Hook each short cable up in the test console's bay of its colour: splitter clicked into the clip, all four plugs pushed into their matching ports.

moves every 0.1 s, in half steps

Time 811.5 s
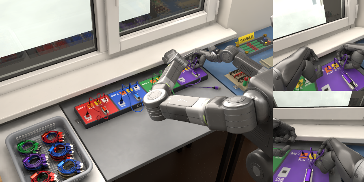C541 R570776618437577490469486594000t518537606i519553607m507543569r490540561l479539556e668757551 L550765607527587541543527414005t518467607i518438608m506457574r490460567l478461559e520725492

R500496498502500498500t501509495i502491495m500500497r500500497l500500498
R502492498502500496500t501511494i502490494m500500497l500500498
R502490500503500492500t501512494i502489494m500500497r500501497l500501498
R502492502506498483500m500500497l500501498
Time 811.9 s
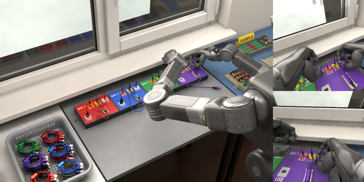C541 R570776619441580491468486594000t517537606i519553608m507543565r491541558l479540553e667756551 L550765607527587541543527414005t518467607i518438608m506457574r490460567l478461559e520725492

R502492502510496477500m500501498l500501498
R502492502511496471500i502489493r499501499
R502496502513496469500
R502494504513498469500
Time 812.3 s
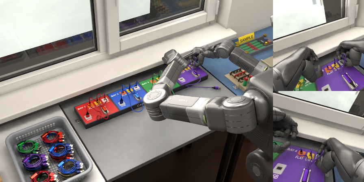C541 R571775620459591497462486592000t516537606i519553608m507544564r490542557l479541552e665753555 L550765607527587541543527414005t518467607i518438608m506457574r490460567l478461559e520725492

R504496504513498469500t503512493m500501499r500501499l500501499
R502498502513496469500
R502498502510496475500
hold
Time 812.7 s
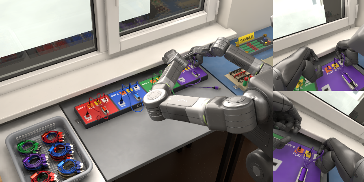C541 R572775621477597504458487590000t516537606i519553608m507545563r490542556l478542551e661750558 L550765607527587541543527414005t518467607i518438608m506457574r490460567l478461559e520725492

hold
hold
hold
L491494491502500504500
L482494482503502510500
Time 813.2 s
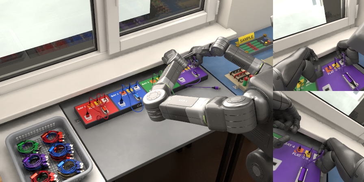C541 R572775621477597504458487590000t516537606i519553608m507545563r490542556l478542551e661749558 L549764606526587541542528414005t518467607i518438608m506457574r490460567l478461559e520725491

L482498482504506524500
L491506489508508537500
L500512498510510543500
L506514503512510545500
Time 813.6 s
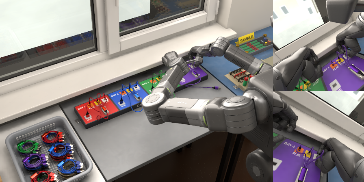C541 R572775621477597504458487590000t516537606i519553608m507545563r490542556l478542551e661749558 L546766605505589545528542414005t518467607i518438608m506457574r490460567l478461559e519727489

L509512509514510545500e517518508
Rt504512494i503488492r500501500 L513512511514510545500
L513510511516508539500
L513510509515508531500
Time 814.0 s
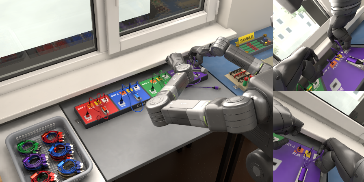C541 R572775621477597504458487590000t517537606i519553608m507545563r490543556l478542551e661749558 L547769607485583554509555417005t518467607i518438608m506457574r490460567l478461559e523731490

L507506505510504519500
hold
L500498498500500502500
L500498498
hold
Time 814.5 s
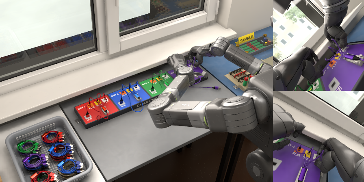C541 R572775621477597504458487590000t518537606i519553608m507545563r490543556l478542551e661749558 L548770608479579557503559419005t518467607i518438608m506457574r490460567l478461559e525734490

hold
R500500498500498502500
R502502498500498504500
R504504498500498504500
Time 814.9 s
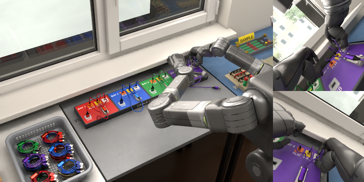C541 R572776621475597503457486589000t518537606i519553608m507545563r490543556l478542551e661750558 L548770608479579557503559419005t518467607i518438608m506457574r490460567l478461559e525734490

hold
hold
R500498498
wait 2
R500498498
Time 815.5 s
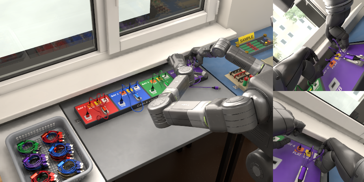C541 R573776621475597503457486589000t518537606i519553608m507545563r490543556l478542551e662750557 L548770608479579557503559419005t518467607i518438608m506457574r490460567l478461559e525734490

R500500498
hold
R500502498
R500504498
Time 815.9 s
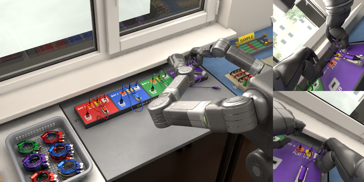C541 R572777621475597503457486589000t518537606i519553608m507545563r490543556l478542551e662750557 L548770608479579557503559419005t518467607i518438608m506457574r490460567l478461559e525734490

R500504498
R502504498
R502506498
hold
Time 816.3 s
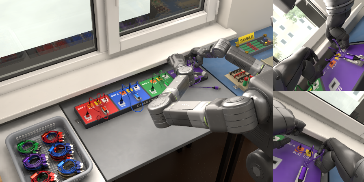C541 R572777621475597504457485589000t518537606i519553608m507545563r490543556l478542551e662750557 L548770608479579557503559419005t518467607i518438608m506457574r490460567l478461559e525734490

hold
hold
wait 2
R500508498t503518489i504483487m500500501l500500501
Rt504523484i505479482
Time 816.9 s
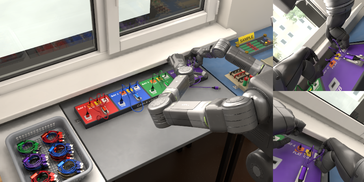C541 R572777621475597504457485589000t518537606i519553608m507545563r490543556l478542551e662750557 L548769608479579557503559419005t518467607i518438608m506457574r490460567l478461559e525734490

R502510498t504524484i505478482
R504512498i505477481
R504514498m500500499l501500499
R502516496498500500500
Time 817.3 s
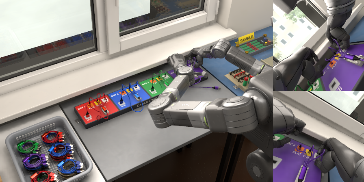C541 R573777621474597504457485589000t518537606i519553608m507545563r490543556l478542551e662750557 L548769608479579557503559419005t518467607i518438608m506457574r490460567l478461559e525734490

R502518498
R504518498
R504520498
R504520496
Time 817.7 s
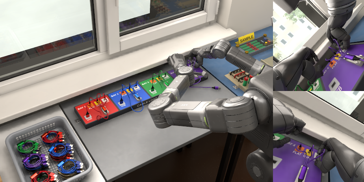C541 R573778621473596504457485589000t518537606i519553608m507545563r490543556l479542551e662751557 L548769608479579557503559419005t518467607i518438608m506457574r490460567l478461559e525734490

R504520496
hold
hold
R504522496t505527481i506475478
R502524496t505527480i506475477
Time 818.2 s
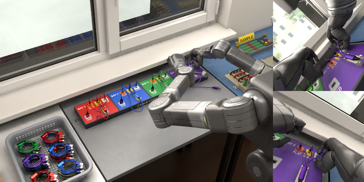C541 R573778621474596504457485589000t518537606i519554608m507545563r490543556l479542551e662751557 L548769608479579557503559419005t518467607i518438608m506457574r490460567l478461559e525734490

R504526496
R506522495t504527479i506474477
R504524496
hold
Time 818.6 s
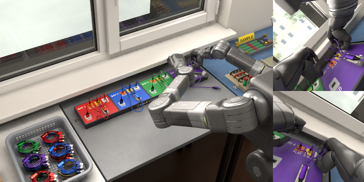C541 R573779621473596504457485589000t517538605i519554608m507545563r490543556l479542551e662751557 L548769608479579557503559419005t518467607i518438608m506457574r490460567l478461559e525734490

R504526496
hold
hold
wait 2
R504516498t502514492i503484490 Lt500504500i500496500
